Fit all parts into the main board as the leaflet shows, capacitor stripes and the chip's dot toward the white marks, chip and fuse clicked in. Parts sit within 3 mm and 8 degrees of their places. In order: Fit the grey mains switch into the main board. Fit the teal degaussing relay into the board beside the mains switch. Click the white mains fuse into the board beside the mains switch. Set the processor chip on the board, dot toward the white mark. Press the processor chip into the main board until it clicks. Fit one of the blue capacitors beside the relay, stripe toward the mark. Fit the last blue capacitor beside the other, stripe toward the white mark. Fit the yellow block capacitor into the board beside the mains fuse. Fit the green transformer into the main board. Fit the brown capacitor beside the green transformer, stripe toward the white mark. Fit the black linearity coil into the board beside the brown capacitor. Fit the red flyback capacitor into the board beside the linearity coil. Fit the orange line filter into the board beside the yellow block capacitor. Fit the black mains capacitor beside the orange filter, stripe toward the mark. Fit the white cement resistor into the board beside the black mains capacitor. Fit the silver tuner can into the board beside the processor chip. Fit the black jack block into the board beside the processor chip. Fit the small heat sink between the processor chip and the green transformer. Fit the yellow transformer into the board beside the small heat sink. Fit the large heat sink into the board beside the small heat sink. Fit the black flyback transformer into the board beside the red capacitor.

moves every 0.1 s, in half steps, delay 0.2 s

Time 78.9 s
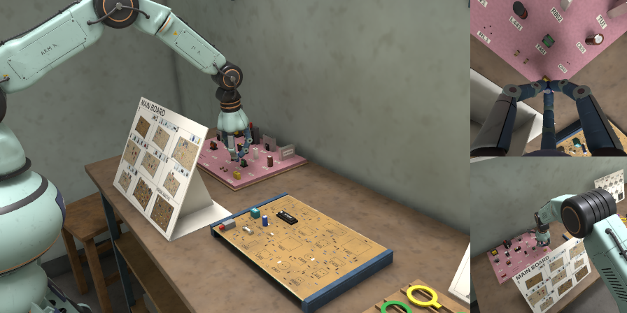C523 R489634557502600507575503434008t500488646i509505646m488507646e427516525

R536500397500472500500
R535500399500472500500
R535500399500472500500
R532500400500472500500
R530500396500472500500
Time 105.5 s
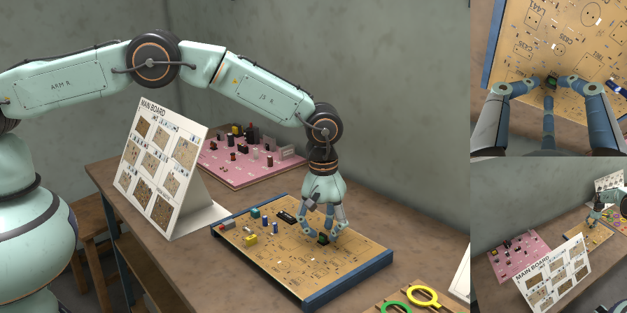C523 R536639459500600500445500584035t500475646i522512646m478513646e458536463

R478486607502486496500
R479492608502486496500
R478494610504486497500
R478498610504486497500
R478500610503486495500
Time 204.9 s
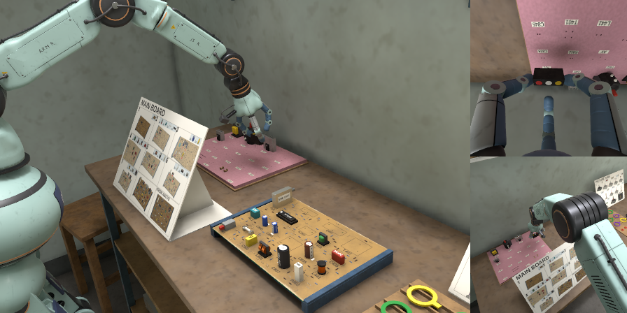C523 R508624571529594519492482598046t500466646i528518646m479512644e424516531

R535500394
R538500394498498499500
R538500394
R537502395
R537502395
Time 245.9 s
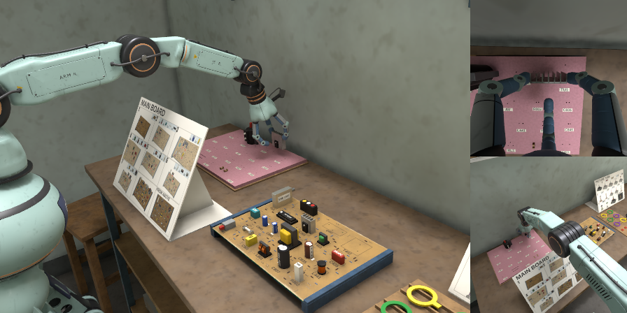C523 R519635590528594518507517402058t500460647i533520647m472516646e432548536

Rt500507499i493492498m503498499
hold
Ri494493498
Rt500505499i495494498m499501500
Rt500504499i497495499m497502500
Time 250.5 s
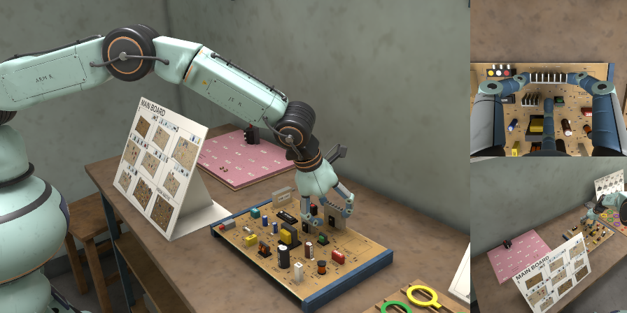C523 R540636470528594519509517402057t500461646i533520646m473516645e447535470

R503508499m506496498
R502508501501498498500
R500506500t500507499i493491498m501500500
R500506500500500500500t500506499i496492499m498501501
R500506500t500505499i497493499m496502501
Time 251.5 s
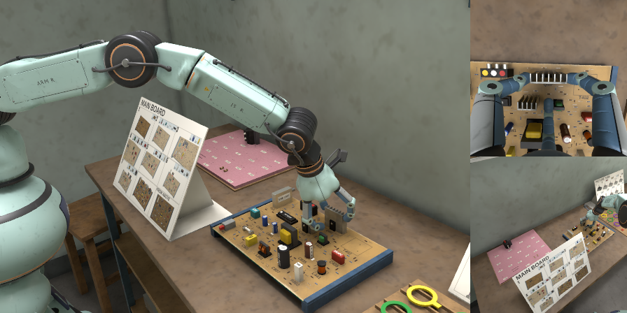C523 R541639470528594519512516402057t500461646i533520647m473516645e447538469

Rt500505499i494494499m503498499
Rt500501500i500499500m498501500
Rt500497500i502501500m494504501
Rt500495500i504502500m493505501
Rt500494500i506502500m489506501
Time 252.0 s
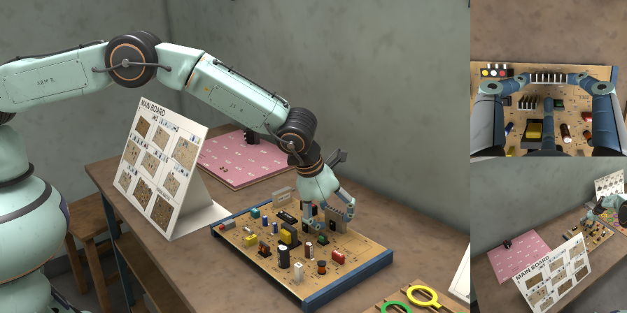C523 R541639470528594519512517402054t500461647i533521647m476514644e447538469

Rm490505501
Rt500499500i503500500
Rm496502501
hold
hold
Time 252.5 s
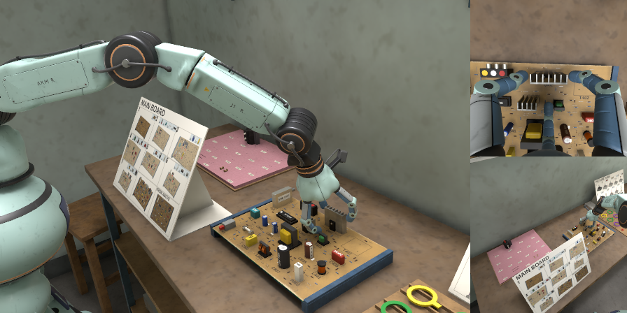C523 R541640470528594519512516402072t500455647i539523647m463521646e447538470

R500494500
R500482500
R500468500
R500456500
R498454499
R498460499
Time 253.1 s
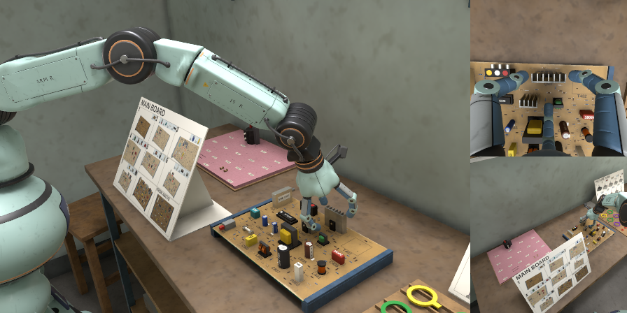C523 R541636470529594519512516402073t500455647i539522647m462522647e447535470

R500474500
R502486501
hold
R500500500
hold
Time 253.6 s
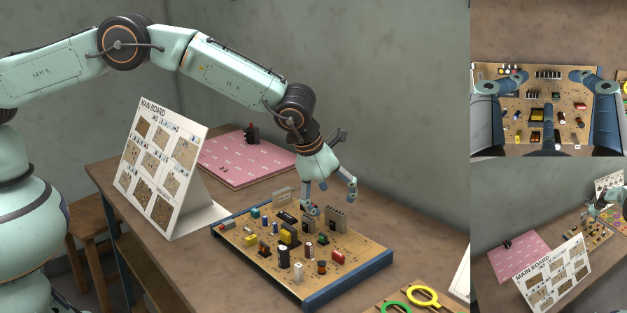C523 R541627470529594519512516402073t500455647i539522647m462522647e445530470

B500501500
B500505500
B500511500
B500517500
B501523500
B501528500
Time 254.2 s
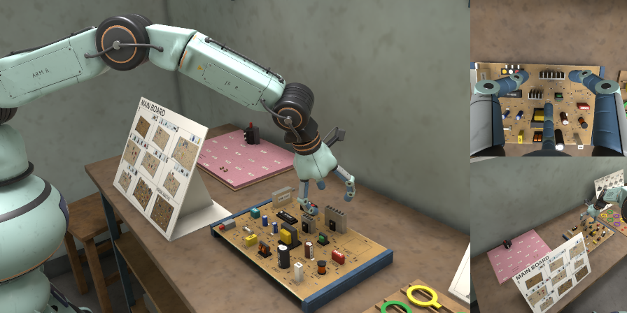C523 R539627472528594519512517402073t500455647i539522647m462522647e444530472

R499500502 B501531500
B500533500
B500534500
B501534500
B501533500
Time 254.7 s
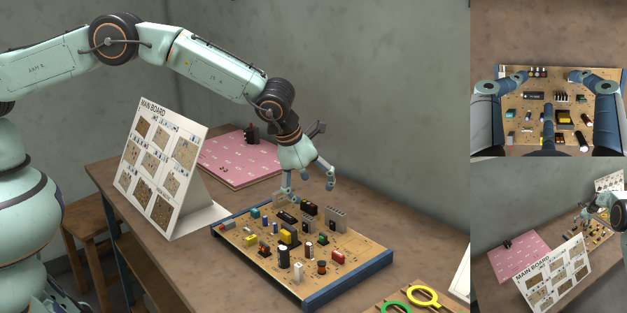C523 R531627487528594519512516402073t500455647i539522647m462522647e437530485

B500530500
B500526500
B501522499
B501517499
B500510500
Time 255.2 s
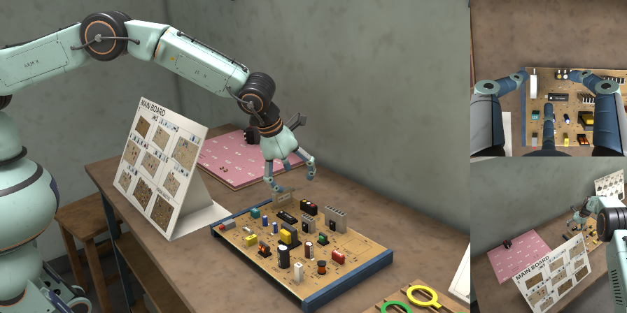C523 R522627501529594519512516402073t500455647i539522647m462522647e428530500

B500504501
hold
hold
hold
hold
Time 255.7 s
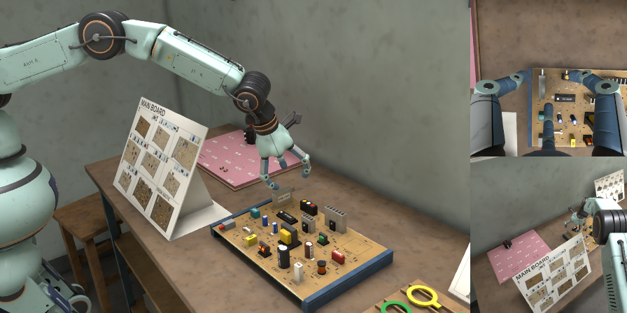C523 R521627504528594519512516402073t500455647i539522647m462522647e426530504

hold
hold
R497492523498496499500
R493486550497492496500
R487486580496488496500
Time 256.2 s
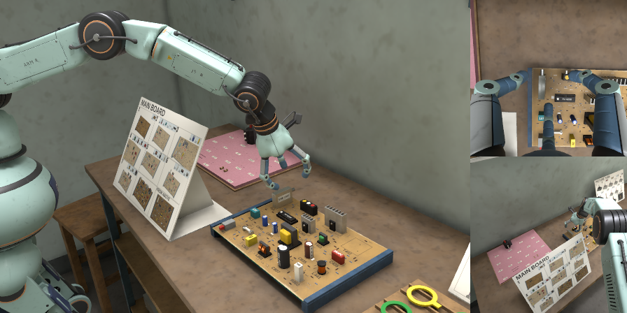C523 R521627504528594519513516402073t500455647i539522647m461522647e426530504

R482492598494482495500
R482494607492480494500
R483496610492482494500
R482498612494482495500
R482498612495480493500
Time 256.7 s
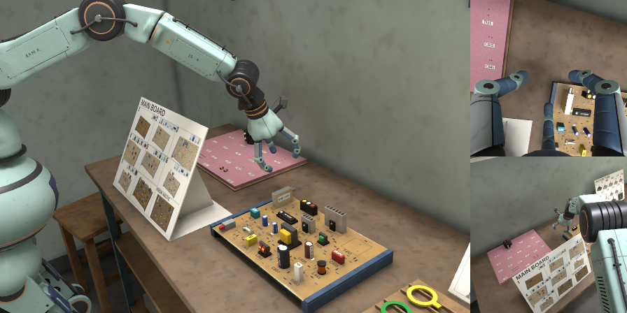C523 R517624529530593518527510404073t500455647i539522647m461522647e423521516

R480500611493480492500
R481500609492480494500
R483500610494482495500
R483500610494482495500
R482500612492480494500
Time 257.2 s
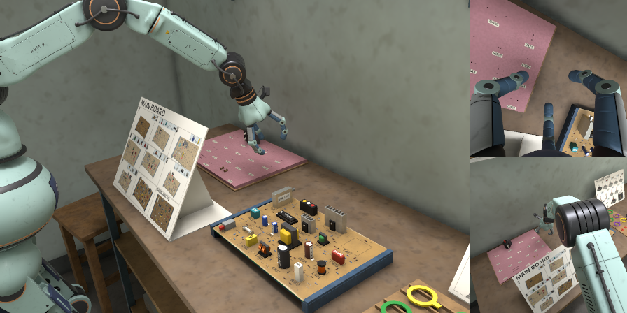C523 R512624559533593518545501411073t500455647i539522647m461522647e420518532

R480500611492480494500
R482500607493482492500
R483500610493482492500
R483502610492482494500
R481502609492482494500
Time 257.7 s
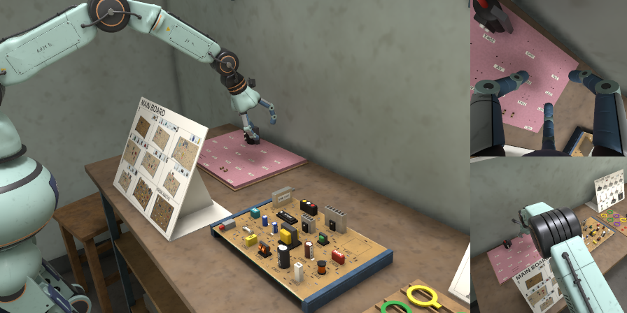C523 R507624589536592517560491420073t500455647i539522647m461522647e416520548

R481504609492480494500
R482504607494482495500
R485510597494484495500
R487514579494486495500
R493522546497492496500
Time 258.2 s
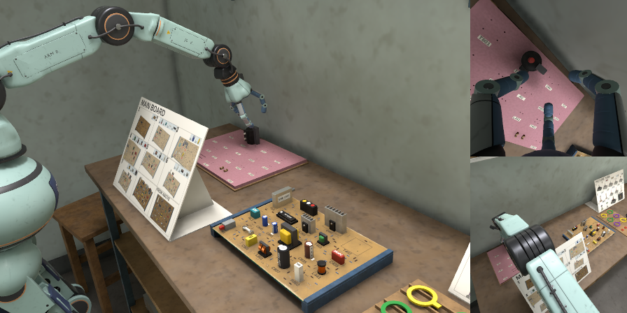C523 R502625619538591516572482433073t500455647i539522647m461522647e412531563

R497528519499496497500
R500518504
R500506500
hold
hold
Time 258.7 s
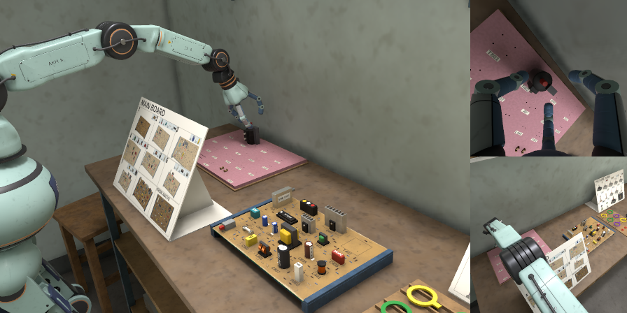C523 R501630628539591516575479437073t500455647i539522647m462522647e411542569

hold
R500522500502500501500t500512500i490494500m510494500
R502544501m511494500
R502550501t500512500i489494500m511494500
R501544503t500508500i489494500m510495500
R500536500t500504499i495497499m505498499
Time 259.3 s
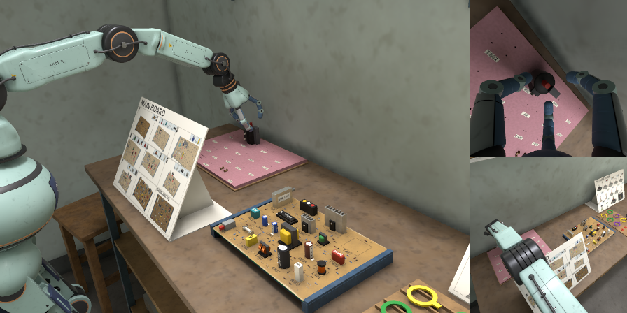C523 R501635628539591516575479437058t500464647i533519647m468518647e412545569

R498528499t500504500i496498500m504498500
R498516499t500503499i496498498m504497498
R500510500499498502500t500507498i488494496m508494497
Rt500510496i483490493m513492494
Ri483490493
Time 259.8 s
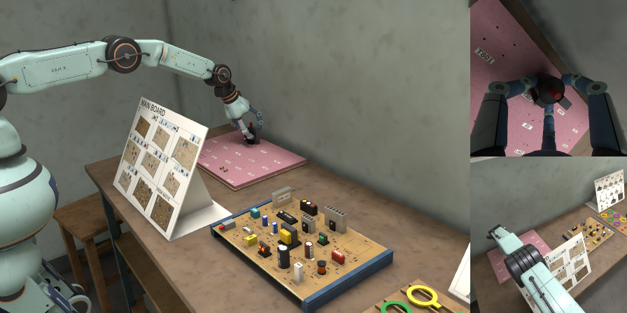C523 R501643628539591517575479437043t500471647i527516647m476515647e412552570

hold
hold
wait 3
R500488500
R500474500
R500462500
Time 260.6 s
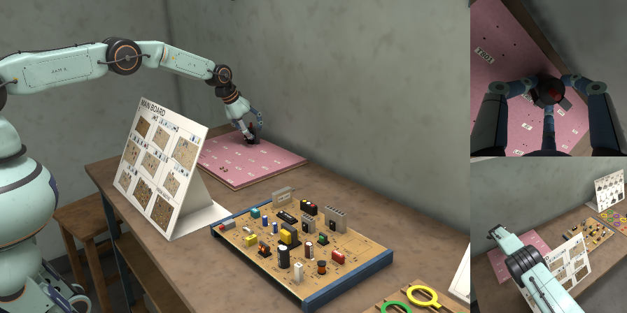C523 R501643628538591517576480438041t500472646i526515647m476514646e412553570

R500464500i486492494m514495495
R500474500
hold
hold
hold
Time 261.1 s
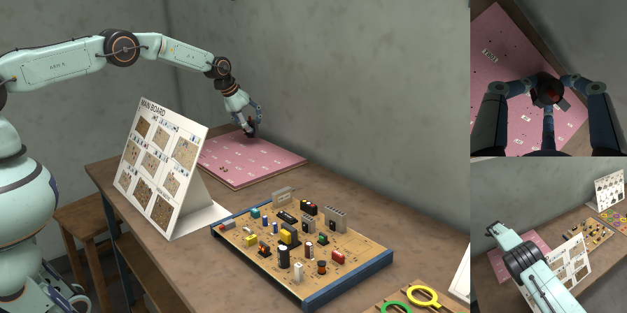C523 R501636628538591517576480438041t500472646i525514646m476514646e412546569

B500499500
B500495500
B500490500
B500485500
B499481500
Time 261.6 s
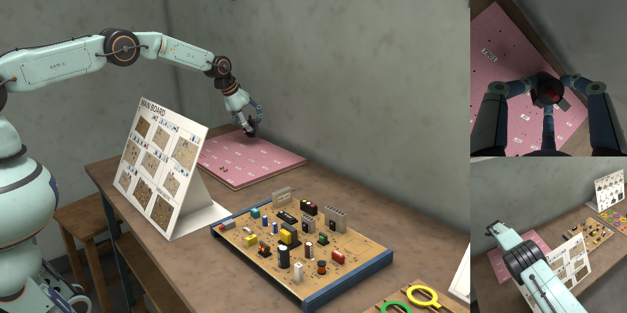C523 R501636627538591516576480438041t500472646i525514646m476514646e412546569

Rt500511497i486491495 B499477500
R498498499 B500473500
B500470501
B499467501
B499465500
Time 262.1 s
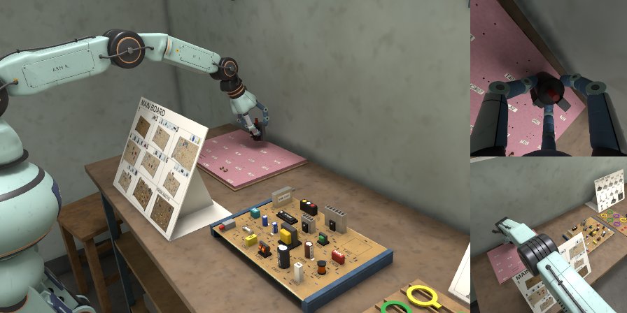C523 R507636616538591517576480438041t500472646i525514646m476514646e418546559

B499464500
B499464500
B499463500
B500464500
Rm514495495 B500465501
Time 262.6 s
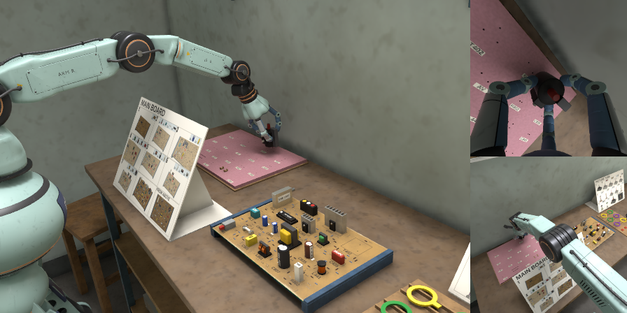C523 R517636599538591517576480438041t500472646i525514646m476514646e427546543

B499468501
B499471500
B499474500
B500477500
B500481500
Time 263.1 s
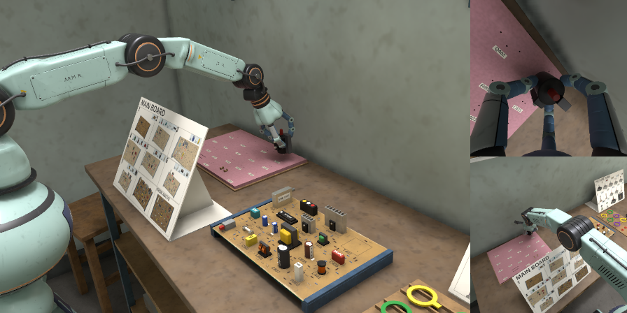C523 R526636584538591517576480438041t500472646i525514646m476514646e436546527

B500486500
B500491500
hold
hold
hold
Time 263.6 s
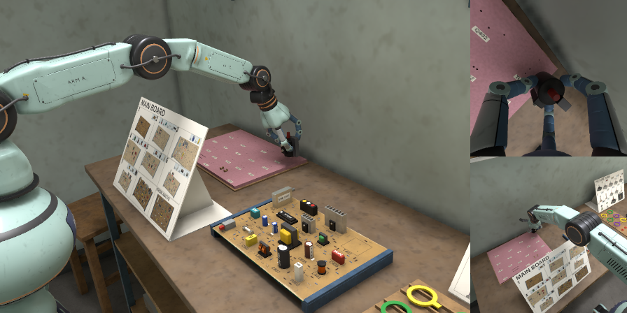C523 R530636577538591517576480438041t500472646i525514646m476514646e441546519

hold
hold
R499478497
R501454494
R504432475
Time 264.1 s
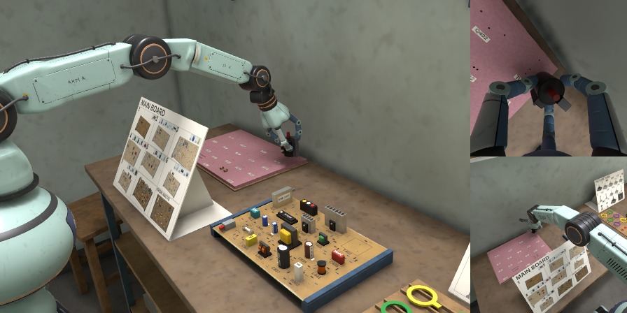C523 R530636577538591517576480438041t500472646i525514647m476514646e441546519

R507430450
R512450423
R515480404
R519494395
R518496393
